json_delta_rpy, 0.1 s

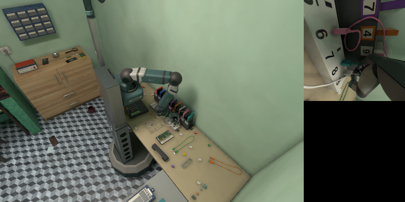R 364 -296 60, 4 -73 -68, 100 5 1, 0, tips 18 41 105, 20 49 106, 6 44 65. Base. Camera -285 -881 1249, 37 58 -73, 85 -52 1

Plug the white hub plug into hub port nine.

{"arm": {"position": {"x": 0.0, "y": -0.8, "z": -1.0}, "rotation": {"roll": 0.2, "pitch": -0.1, "yaw": -0.3}, "middle": {"middle_x": 0.0, "middle_y": 1.1, "middle_z": -0.8}}}
